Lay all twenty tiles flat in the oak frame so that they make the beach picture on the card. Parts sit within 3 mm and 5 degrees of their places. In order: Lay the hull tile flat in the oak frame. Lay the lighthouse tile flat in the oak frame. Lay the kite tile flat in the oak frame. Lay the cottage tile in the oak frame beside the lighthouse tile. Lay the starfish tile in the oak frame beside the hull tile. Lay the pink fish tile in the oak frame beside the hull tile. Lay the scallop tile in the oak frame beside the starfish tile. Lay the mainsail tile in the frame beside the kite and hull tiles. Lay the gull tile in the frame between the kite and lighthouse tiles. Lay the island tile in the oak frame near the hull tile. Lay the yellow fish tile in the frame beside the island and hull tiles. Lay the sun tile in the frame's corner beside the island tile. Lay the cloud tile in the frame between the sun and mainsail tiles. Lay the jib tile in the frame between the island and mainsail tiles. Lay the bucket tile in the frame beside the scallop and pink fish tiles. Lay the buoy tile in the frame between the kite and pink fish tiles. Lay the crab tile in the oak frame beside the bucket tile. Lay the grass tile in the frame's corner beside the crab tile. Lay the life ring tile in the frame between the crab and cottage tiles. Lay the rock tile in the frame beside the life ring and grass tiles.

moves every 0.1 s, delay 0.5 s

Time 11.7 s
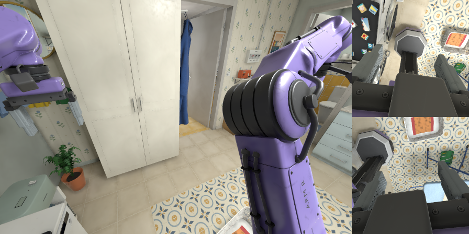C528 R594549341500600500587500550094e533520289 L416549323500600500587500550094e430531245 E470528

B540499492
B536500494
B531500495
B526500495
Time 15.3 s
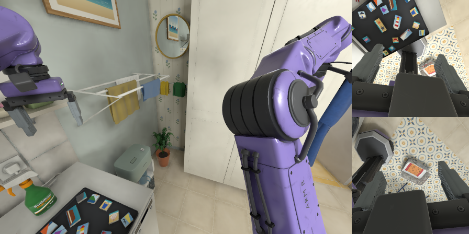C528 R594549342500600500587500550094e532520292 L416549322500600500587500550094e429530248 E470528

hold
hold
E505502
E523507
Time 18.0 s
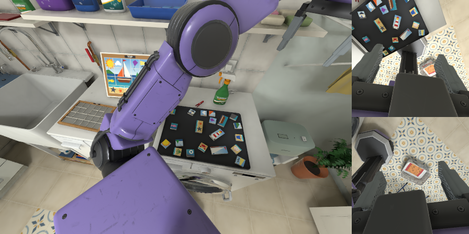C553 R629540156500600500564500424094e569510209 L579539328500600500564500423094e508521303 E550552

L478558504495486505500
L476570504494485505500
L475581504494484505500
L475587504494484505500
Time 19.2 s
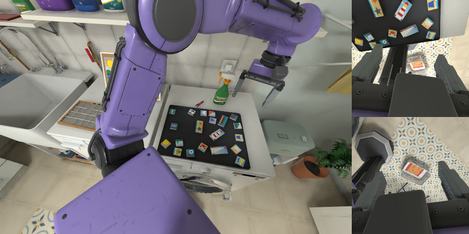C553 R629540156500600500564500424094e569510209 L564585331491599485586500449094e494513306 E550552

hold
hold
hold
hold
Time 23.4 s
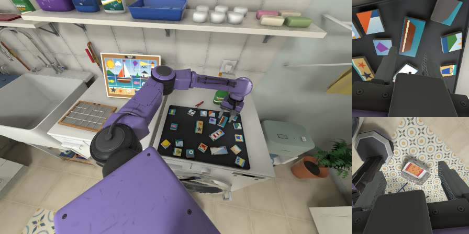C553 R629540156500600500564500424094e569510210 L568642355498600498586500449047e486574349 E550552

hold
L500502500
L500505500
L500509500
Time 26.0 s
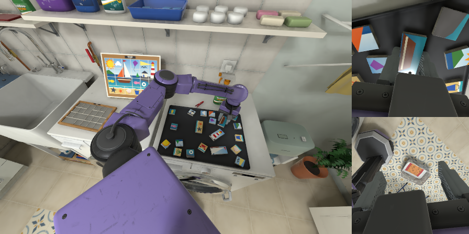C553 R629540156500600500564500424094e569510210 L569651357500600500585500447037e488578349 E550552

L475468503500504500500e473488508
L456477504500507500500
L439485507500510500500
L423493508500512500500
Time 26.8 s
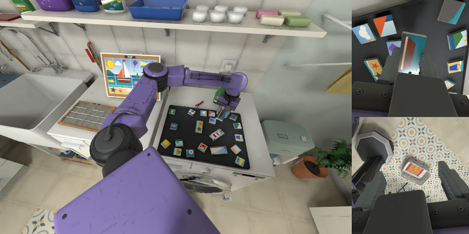C553 R629540156500600500564500424094e569511209 L560635358501600501582500443037e479572351 E550552

L405500508500515501500
L405500508499515501500
L405501508499515501500
L405501508500516501500
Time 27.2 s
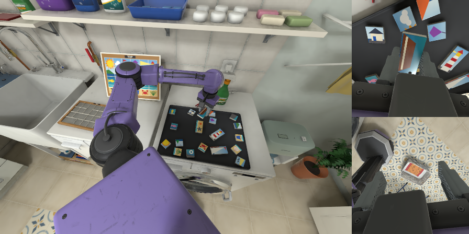C553 R629540156500600500564500424094e569510209 L534634360501600501573500432037e454572353 E550552

L406501508500516500500
L405500509500516500500e445509433
L405500509500515500500e454509432
L404500508500515501500e463511433
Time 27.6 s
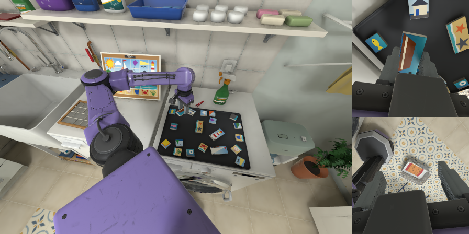C553 R629540156500600500564500424094e569510209 L509633363502600502563500422037e426574343 E550552

L404501507500515501500
L404500507500515501500
L404501506500515501500
L404500505500516501500
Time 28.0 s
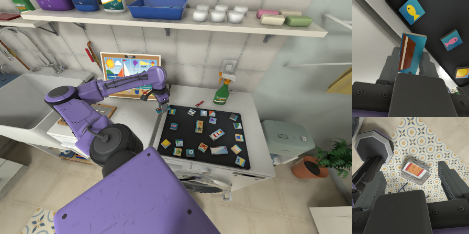C553 R629540156500600500564500424094e569510209 L476633366503600501547500412037e405577324 E550552

L404501504500516501500e495519461
L404501502500516501500e498520467
L403502500500515501500e501521476
L403503498500515501500
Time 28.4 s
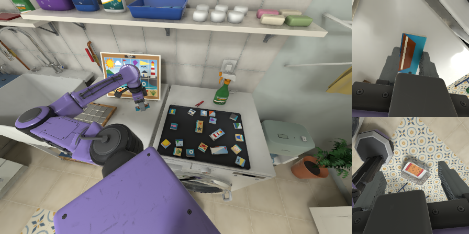C553 R629540156500600500564500424094e569510209 L447633368503600501532500405037e394581304 E550552

L403505496500516501500
L403509494500516502500e505520495
L404511492500516502500
L407513489500515502500
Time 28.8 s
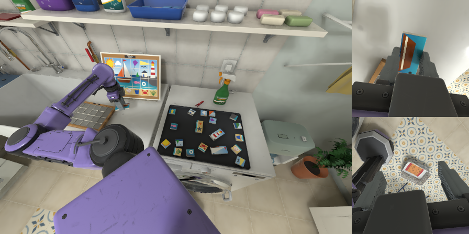C553 R629540156500600500564500424094e569510209 L417634370503600500515500401037e392587290 E550552

L412513487500514502500e506514512
L424512487501512502500
L438510488501510502500
L458507491500507502500
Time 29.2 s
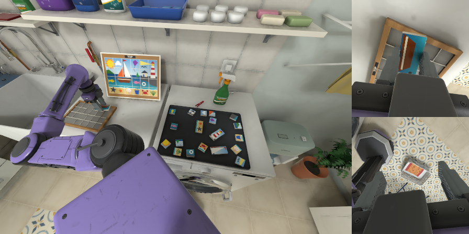C553 R629540156500600500564500424094e569510209 L387635369503600500498500400037e393592286 E550552

L474504494500505502500
hold
L494500499
hold
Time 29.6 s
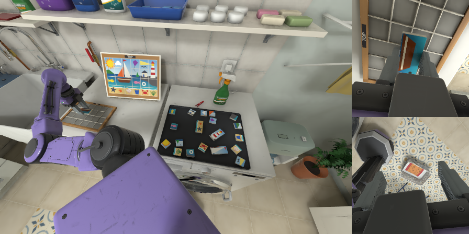C553 R629540156500600500564500424094e569510209 L361639365502600500484500401037e395597289 E550552

hold
hold
hold
L499504501
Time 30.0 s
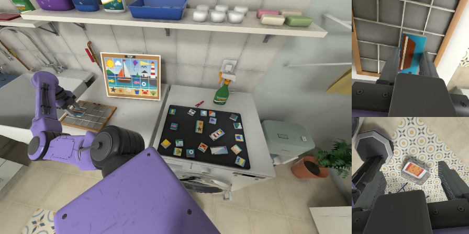C553 R629540156500600500564500424094e569510209 L353641363501600500479500402037e395597292 E550552

L498509503
L498514503
L499515503e504508504
L499514501
L500511500
L500508500
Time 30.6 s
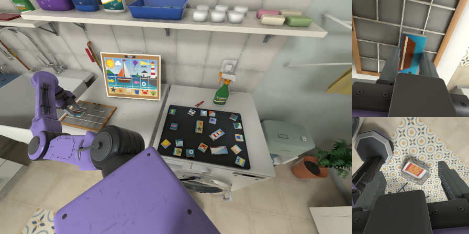C553 R629540156500600500564500424094e569510209 L352641363500600500478500402037e395597292 E550552

L500506500
hold
L500502500
L500502500
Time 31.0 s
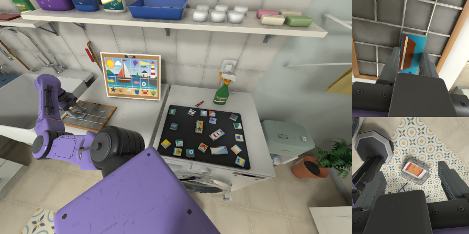C553 R629540156500600500564500424094e569510209 L352645364500600500478500402037e396599293 E550552

L500501500500500500510
L500500500500500500507
hold
hold
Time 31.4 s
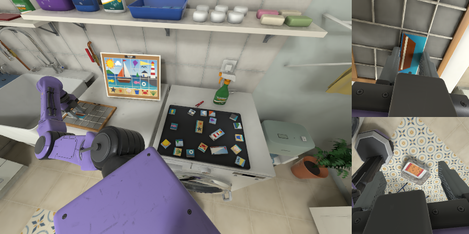C553 R629540156500600500564500424094e569510209 L351648364500600500478500402037e396600294 E550552

hold
hold
L500492500
L501484500
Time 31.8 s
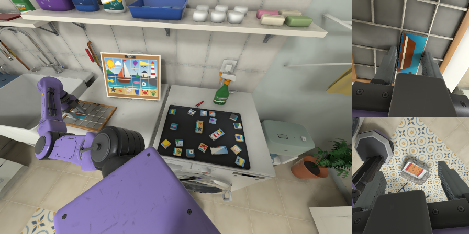C553 R629540156500600500564500424094e569510209 L352648364500600500478500402046e397600294 E550552

L505474501500499500500
L512468501e496491496
L526468504500497500500
L542472506500495500504
L560480509500493500500
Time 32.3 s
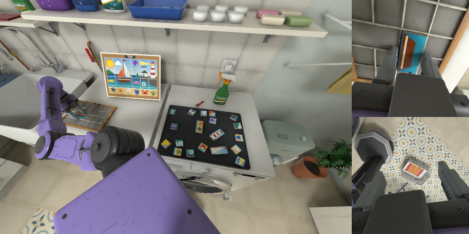C553 R629540156500600500564500424094e569510209 L352647364500600500478500402044e396600294 E550552

L575488509500492500500e495492484
L586494509499491499500e496492487
L593498507499490499500e496490492
L595500505499490498500e496487497
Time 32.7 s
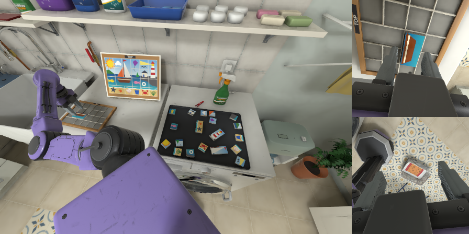C553 R629540156500600500564500424094e569510209 L356638365500600501480500402046e395597292 E550552

L596501503499490498500e497487504
L596501500500490498500
L596501498500490499500
L596500495500490499500
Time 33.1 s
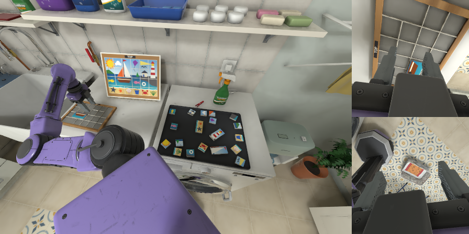C553 R629540156500600500564500424094e569510209 L378633368499600501489501401048e394594287 E550552

L596501493499490499500e502482531
L595501491499490499500e505485537
L595501489499490499500
L595500487500490499500
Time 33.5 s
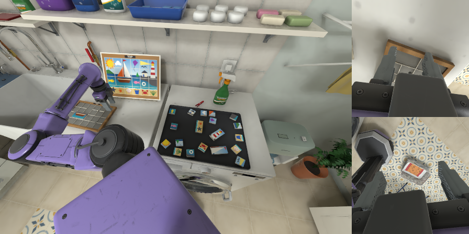C553 R629540156500600500564500424094e569510209 L408633370499600501500501400048e393590287 E550552

L594500485500490499500
L594500482500490499500
L594501480500490499500
L594500478500490499500
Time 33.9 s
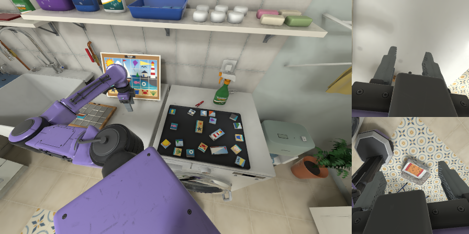C553 R629540156500600500564500424094e569510209 L434633368499600500509501400048e393585296 E550552

L593500476500490499500
L592500474500490498500
L592502472500490499500
L591505471500490499500
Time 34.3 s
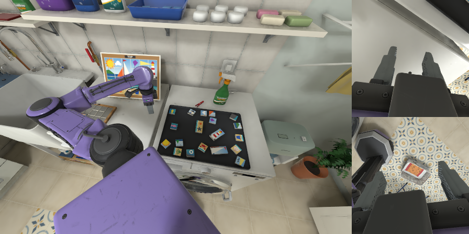C553 R629540156500600500564500424094e569510209 L466633364499600500521501402048e398579312 E550552

L591508469500489499500
L590512467500489499500
L589515465500489499500
L586518464500490499500e590501520
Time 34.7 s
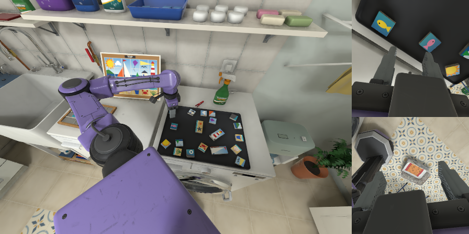C553 R629540156500600500564500424094e569510209 L495633357499600500532501405048e412576332 E550552

L582519464500490498500
L570517468500491498500
L557514473500492498500
L539510481
